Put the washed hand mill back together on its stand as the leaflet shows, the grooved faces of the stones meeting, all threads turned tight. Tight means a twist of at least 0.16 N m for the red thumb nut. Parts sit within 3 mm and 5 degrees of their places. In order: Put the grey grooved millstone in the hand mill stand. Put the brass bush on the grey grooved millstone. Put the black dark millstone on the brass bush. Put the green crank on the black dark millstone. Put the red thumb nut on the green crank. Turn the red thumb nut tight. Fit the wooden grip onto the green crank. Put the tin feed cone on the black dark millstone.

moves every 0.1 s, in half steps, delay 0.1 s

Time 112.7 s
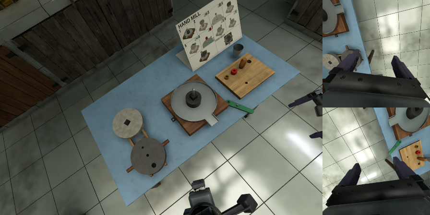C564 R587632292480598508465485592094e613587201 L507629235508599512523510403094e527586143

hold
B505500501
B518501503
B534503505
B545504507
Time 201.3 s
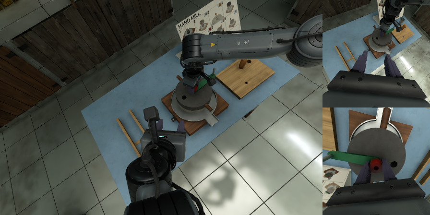C564 R508667349500600500430500429034e574580322 L487606286508573567599501487049e515553170

R502500499500566500500
hold
hold
hold
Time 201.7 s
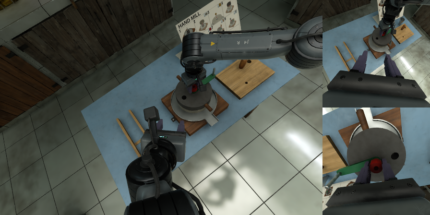C564 R508667349500600500412500453034e574581321 L487606286508573567599501487049e515553170

R502500499500500500510
hold
hold
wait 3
R499500498500474500500
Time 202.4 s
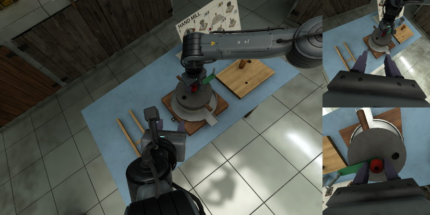C564 R508667349500600500412500453044e575580322 L487606286508573567599501487049e515553170

R499500498500428500500
R500500500500398500500e504480509
R501498502500390500500
R501500502500390500500
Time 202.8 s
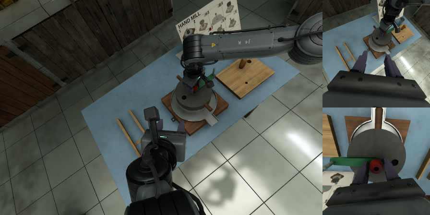C564 R508667349500600500451500413044e575577323 L487606286508573567599501487049e515553170

R500500500500390500500
R500500500500390500500e500494500
R498498501500388500500
R500500500502388499500e500502500
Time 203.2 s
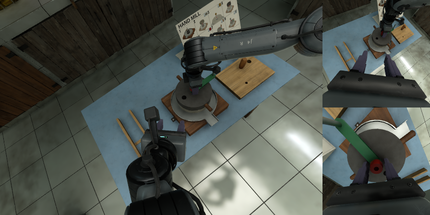C564 R508667349500600500532500405044e576574324 L487606286508573567599501487049e515553170

R499500498500388500500
R502502499499390498500e497502497
R500498500500390500500e500500500
R500500500500390500500e499502503
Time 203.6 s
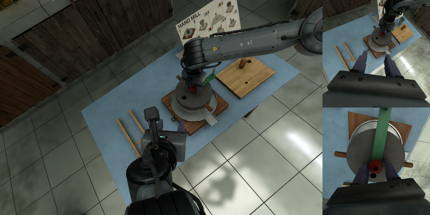C564 R508667349500600500592500462044e576575323 L487606286508573567599501487049e515553170

R501500502500388500500e500502500
R500502500500388500500e500502500
R500500500500390500500e499500503
R500500500500388500500e499500503
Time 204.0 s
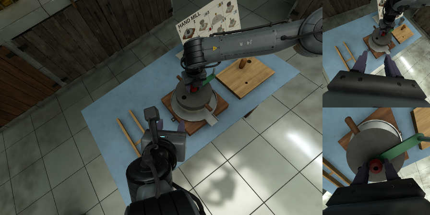C564 R508667349500600500590500544044e576575324 L487606286508573567599501487049e515553170

R500500500500388500500e499500503
R500500500500388500500e500502500
R500500500500388500500
R498500501500388500500e501500497
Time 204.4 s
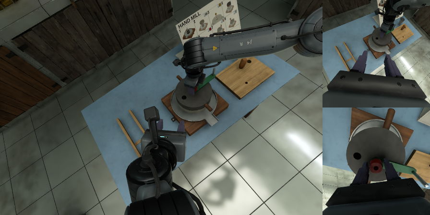C564 R508667349500600500527500596044e576574324 L487606286508573567599501487049e515553170

R500500500500390500500e500506500
R500500500500390500500
R501500502500388500500e500500500
R500500500499414498460
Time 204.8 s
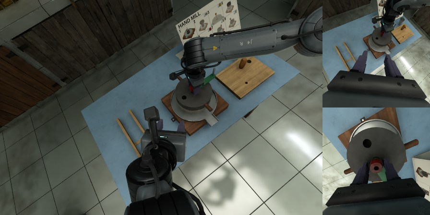C564 R508667349500600501445499584044e576574324 L487606286508573567599501487049e515553170

R499502498499460498460
R499498498500488500460
hold
R503498501500502500465
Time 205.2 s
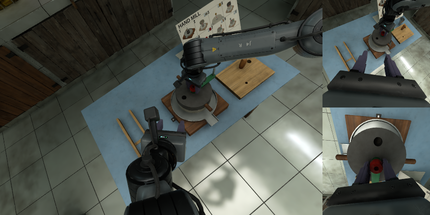C564 R508667349500600500423500564035e575575323 L487606286508573567599501487049e515553170

hold
R500498500500526500500
R500498500500570500500
R500498500500602500500
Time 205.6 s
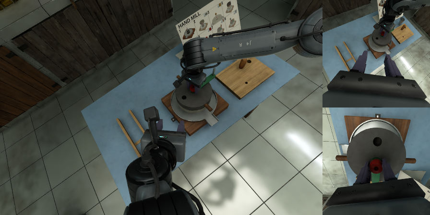C564 R508667349500600500434500575034e575576322 L487606286508573567599501487049e515553170

R501498502500612500500
R501498502500612500500
R501500502500612500500e504502505
R501500502500612500500
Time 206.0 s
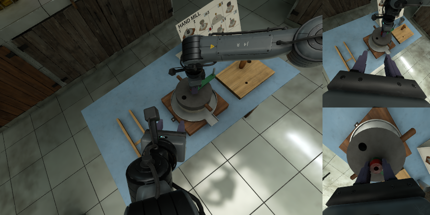C564 R508667349500600500512500599034e574579321 L487606286508573567599501487049e515553170

R503500501502612499500e503498503
R501500502502612499500
R501500502502612499500e500498500
R501498502502612499500
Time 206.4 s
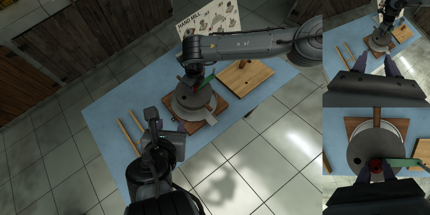C564 R508667349500600500582500557034e574580321 L487606286508573567599501487049e515553170

R503498501502612499500e501496504
R501498502502612499500
R501498502502610499500e499498498
R501498502500610500500e501496504
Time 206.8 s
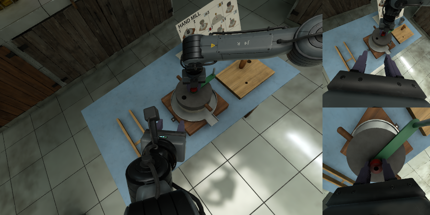C564 R508668349500600500597500476034e574580321 L487606286508573567599501487049e515553170

R503498501500612500500e501498504
R501498502502612499500e500498500
R501500502500612500500e501500502
R501500502500612500500e500500500
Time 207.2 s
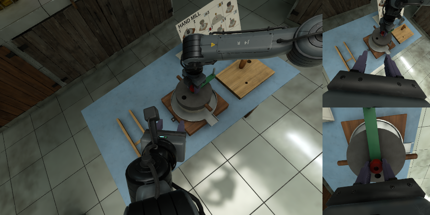C564 R508668349500600500547500412034e575580322 L487606286508573567599501487049e515553170

R501500502500612500500e500500500
R503500501500612500500e501500502
R503500501500612500500e500502500
R501500502500612500500e500502500
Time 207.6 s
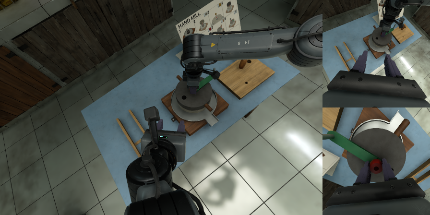C564 R508668349500600500465500406034e575580322 L487606286508573567599501487049e515553170

R501498502500612500500e500502500
R501498502500586500500
R501498502499542498500e498498494
Re500494500
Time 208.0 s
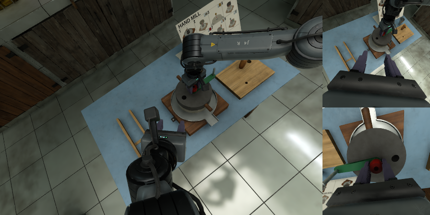C564 R508668349500600500413500451034e574580321 L487606286508573567599501487049e515553170

R503498501500502500500e501502502
Re500504500
hold
hold
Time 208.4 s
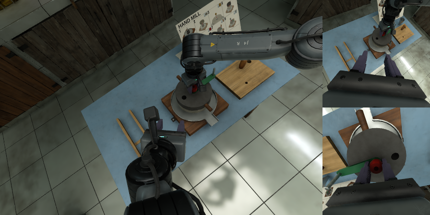C564 R508668349500600500412500453034e574581321 L487606286508573567599501487049e515553170

R501498502500498500510
hold
hold
hold
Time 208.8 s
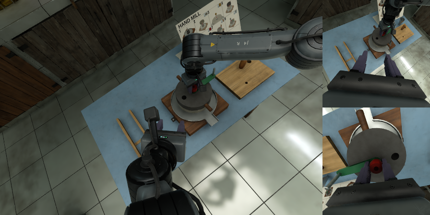C564 R508667349500600500412500453044e574581321 L487606286508573567599501487049e515553170

hold
hold
R499502498500474500500
R499500498500430500500
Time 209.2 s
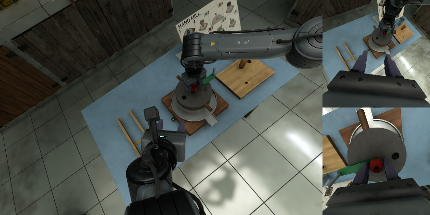C564 R508667349500600500413500450044e574580321 L487606286508573567599501487049e515553170

R500500500500400500500
R500500500500390500500e506474510
R502500499500388500500
R501498502500388500500
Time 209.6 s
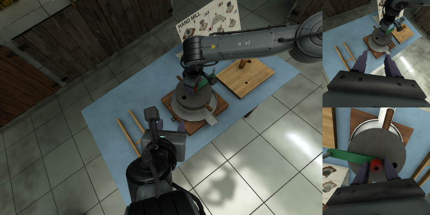C564 R508668349500600500470500405044e576576324 L487606286508573567599501487049e515553170

R501500502500390500500e500500500
R499500498500390500500
R500502500500390500500e498502501
R500500500500388500500e499504498
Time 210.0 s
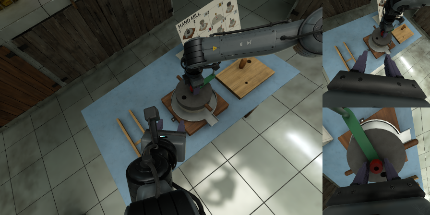C564 R508667349500600500552500414044e576575324 L487606286508573567599501487049e515553170

R500500500500388500500e501506497
R500498500500388500500
R500500500500388500500e500496500
R500500500500388500500e499502498
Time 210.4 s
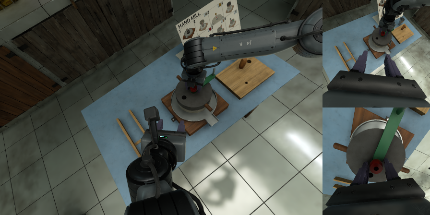C564 R508667349500600500598500482044e576575323 L487606286508573567599501487049e515553170

R500502500500390500500e499504498
R500500500500390500500e500500500
R500500500500388500500e500500500
R500498500500388500500e500500500
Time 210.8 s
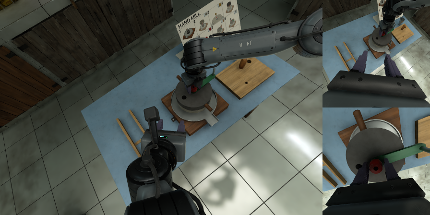C564 R508668349500600500579500562044e575575323 L487606286508573567599501487049e515553170

R500500500500388500500e500500500
R500500500500390500500e499498503
R500500500500388500500e501500502
R500500500500388500500e501500502
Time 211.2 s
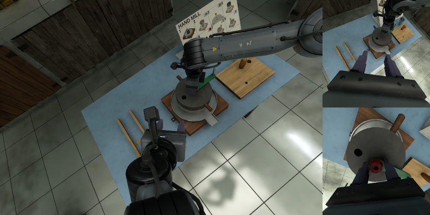C564 R508667349500600500506500600044e575575323 L487606286508573567599501487049e515553170

R500500500500388500500e501500502
R500500500500390500500e503500501
R500500500500414500460
R500500500499458498460
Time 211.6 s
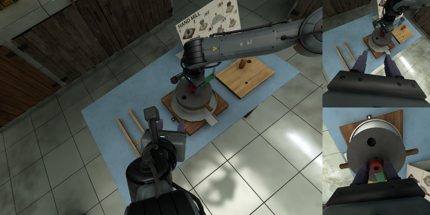C564 R508668349500600500431500572044e576574324 L487606286508573567599501487049e515553170

R500500500500490500460
R500500500500500500500
hold
R500500500500500500465
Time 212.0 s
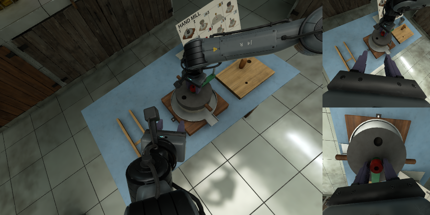C564 R508667349500600500424500564035e575574323 L487606286508573567599501487049e515553170

hold
hold
R500500500500526500500
R500500500500572500500
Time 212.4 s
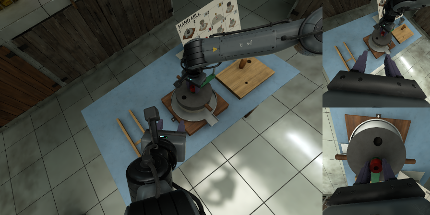C564 R508667349500600500425500566034e575575323 L487606286508573567599501487049e515553170

R500500500500602500500
R500500500500610500500
R500500500500610500500
R500500500500612500500e499508496
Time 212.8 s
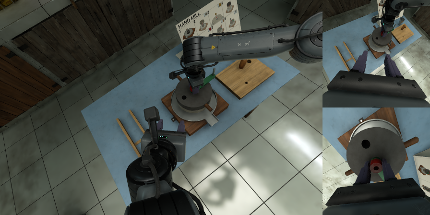C564 R508668349500600500490500600034e574580321 L487606286508573567599501487049e515553170

R500500500500612500500
R500500500500610500500e501498502
R501500502500612500500
R501500502500612500500e501498502
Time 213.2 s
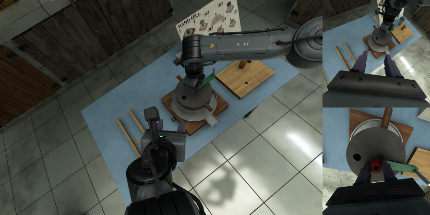C564 R508668349500600500568500573034e574580321 L487606286508573567599501487049e515553170

R501500502502612499500e501494502
R501500502502612499500
R501500502502612499500e500500500
R501500502502612499500
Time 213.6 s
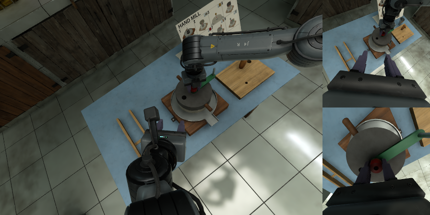C564 R508668349500600500600500497034e574580321 L487606286508573567599501487049e515553170

R501500502502612499500e500498500
R501500502502612499500
R503500501500610500500e501500502
R503500501500612500500e504496505
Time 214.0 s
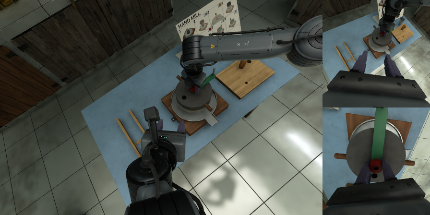C564 R508668349500600500564500423034e574580321 L487606286508573567599501487049e515553170

R503500501500612500500e501500502
R503500501500612500500e501500502
R503500501500612500500e501498502
R503500501500612500500e501500502
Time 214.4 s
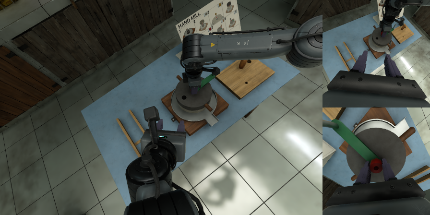C564 R508668349500600500485500401034e574580322 L487606286508573567599501487049e515553170

R503500501499612498500e499500496
R503500501499612498500e499500496
R502500499500586500500
R502500499500542500500
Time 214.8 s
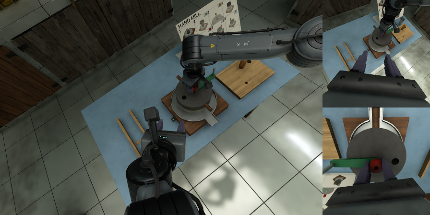C564 R508668349500600500417500444034e575580322 L487606286508573567599501487049e515553170

hold
hold
R502500499499500498510
hold
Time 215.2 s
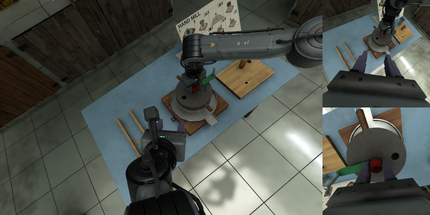C564 R508668349500600500412500453034e574581321 L487606286508573567599501487049e515553170

hold
hold
R500500500500492500500
R500500500500452500500
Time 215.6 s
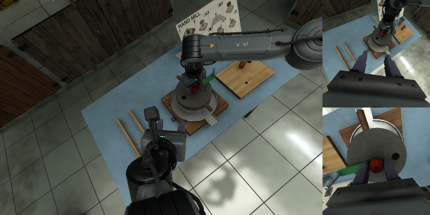C564 R508668349500600500412500452044e574581321 L487606286508573567599501487049e515553170

R500500500500412500500
R500500500500392500500
R500500500500388500500
R500500500500388500500
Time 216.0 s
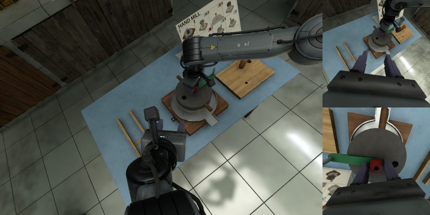C564 R508668349501600500460500408044e575577322 L487606286508573567599501487049e515553170

R500500500500390500500e504484505
R500500500500390500500e503496501
R500500500500390500500e501500502
R500500500500388500500e501502502
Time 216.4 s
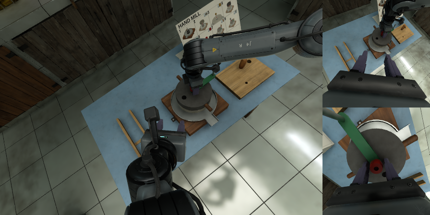C564 R508668349500600500542500409044e575575323 L487606286508573567599501487049e515553170

R500498500500388500500e501500502
R500500500500390500500e502504499
R500500500500390500500
R500500500500388500500e501498502
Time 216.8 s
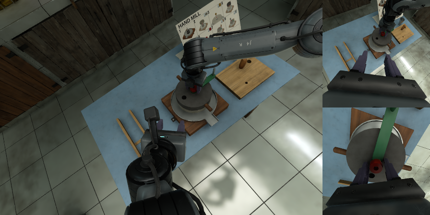C564 R508668349500600500596500471044e576575324 L487606286508573567599501487049e515553170

R501498502500388500500e500504500
R500502500500388500500
R500500500500388500500e500500500
R500500500500388500500
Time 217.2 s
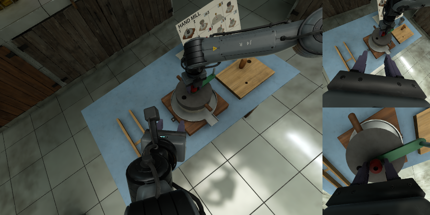C564 R508668349500600500584500553044e576575324 L487606286508573567599501487049e515553170

R500502500500390500500e499504498
R500498500500390500500
R500500500499388498500e497502497
R500500500500388500500e500508500
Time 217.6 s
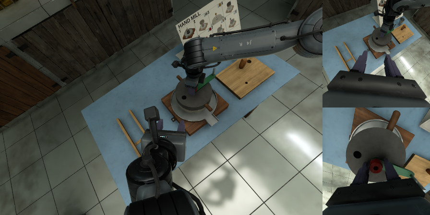C564 R508668349500600500516500599044e575575323 L487606286508573567599501487049e515553170

R502500499500388500500
R499498503500388500500e497496499
R500502500500396500460
R502502499500436500460e501498504
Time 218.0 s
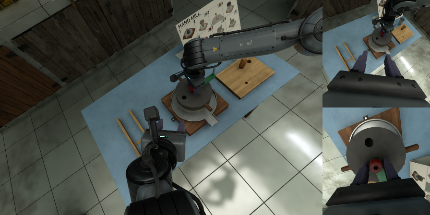C564 R508668349500600500437500578044e576574324 L487606286508573567599501487049e515553170

R501498502500478500460
hold
hold
R500502500500500500465
